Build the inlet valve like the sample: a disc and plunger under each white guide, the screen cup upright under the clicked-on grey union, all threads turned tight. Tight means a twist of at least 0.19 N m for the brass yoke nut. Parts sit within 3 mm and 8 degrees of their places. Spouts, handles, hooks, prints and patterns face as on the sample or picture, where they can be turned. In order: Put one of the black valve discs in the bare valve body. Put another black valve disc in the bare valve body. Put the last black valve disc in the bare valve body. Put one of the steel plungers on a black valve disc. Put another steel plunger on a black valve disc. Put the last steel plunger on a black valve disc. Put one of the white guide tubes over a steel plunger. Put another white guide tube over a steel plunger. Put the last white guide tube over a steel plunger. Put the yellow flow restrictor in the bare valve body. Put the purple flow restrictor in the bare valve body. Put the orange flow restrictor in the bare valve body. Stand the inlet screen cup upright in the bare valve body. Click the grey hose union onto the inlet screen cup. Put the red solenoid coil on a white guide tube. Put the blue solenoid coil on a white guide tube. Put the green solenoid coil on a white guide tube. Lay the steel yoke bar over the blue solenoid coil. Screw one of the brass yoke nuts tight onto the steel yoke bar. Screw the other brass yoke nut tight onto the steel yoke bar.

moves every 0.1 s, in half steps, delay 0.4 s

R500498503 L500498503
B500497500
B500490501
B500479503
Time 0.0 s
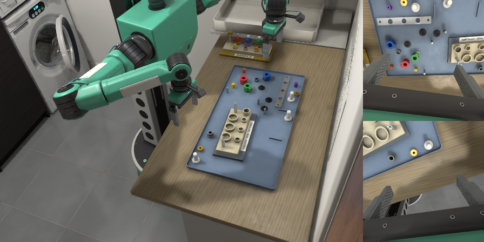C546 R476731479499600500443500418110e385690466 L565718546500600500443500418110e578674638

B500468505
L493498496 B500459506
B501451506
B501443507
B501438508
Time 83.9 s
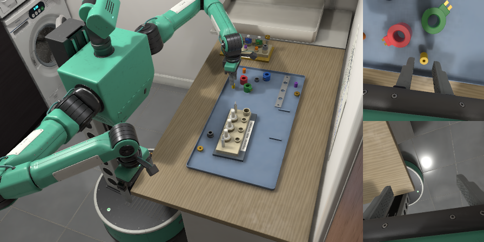C546 R439731405499600500450500413110e350690385 L528779574500600500462500407031e502715663

L498516500
L500520500
L500518500
L498512502
L498506502
hold
L498500500
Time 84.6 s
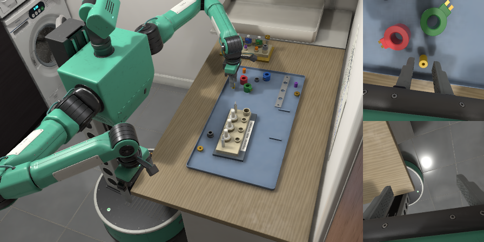C546 R439731405499600500450500413110e350690385 L528783574500600500462500408031e502715663

L498500500500500500469
hold
hold
hold
hold
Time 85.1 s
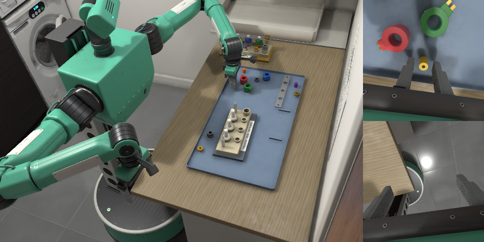C546 R439731405499600500450500413110e350690385 L528784574500600500462500408027e502716663

hold
L498484500e500490496
L498470498
L498448486
L496432470
L495428448
L495434428
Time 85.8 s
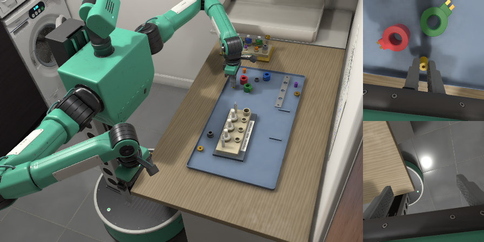C546 R439731405499600500450499413110e350690385 L528782574500600500462500408013e502715662

L493444414e565460423
L493454404e565454415
L491466400
L491472398
L493476398
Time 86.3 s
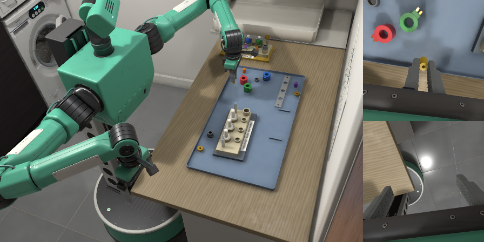C546 R439731405499600500450499414110e350690385 L528766561500600501462500407013e510710655

L493478396
L493480396e537474392
L491480396e529472392
L491484396e523480390
L493490396e517486392
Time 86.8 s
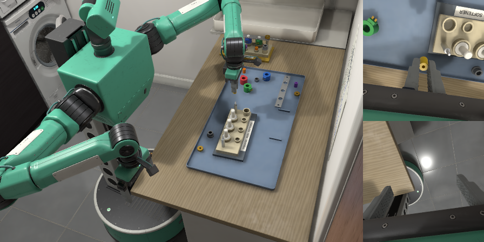C546 R439731405499600500450499413110e350690385 L526758533500600501462501407013e526700629

L493500398e511492390
L493510402
L493526414
L495540430
L499552452
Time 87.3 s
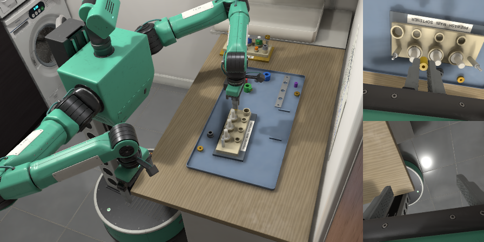C546 R439731405499600500450500413110e350690385 L524754504500600501462501407013e534693600

L498556470
L498544486
L500530498
L500516502
L500508502
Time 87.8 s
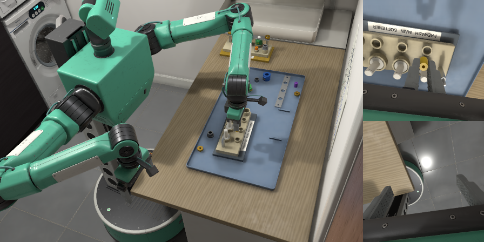C546 R439731405499600500450500413110e350690385 L523764485500600501462501407013e535697578

hold
hold
hold
hold
hold
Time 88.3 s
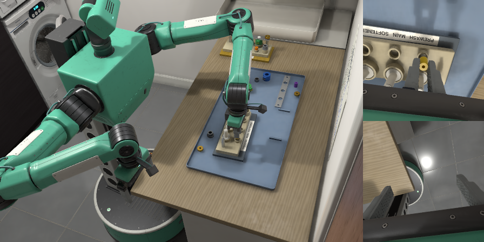C546 R439731405499600500450500413110e350690385 L523771483500600500462500408013e536701575

L500498506
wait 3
L498504502
L498512502
L498518504
L500518504
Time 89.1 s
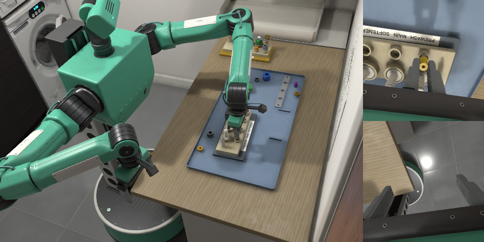C546 R439731405499600500450500413110e350690385 L523771484500600500462500408013e536701575

L500518504e500506494
L500520502e500506494
L500522504
L500524504
L500522504
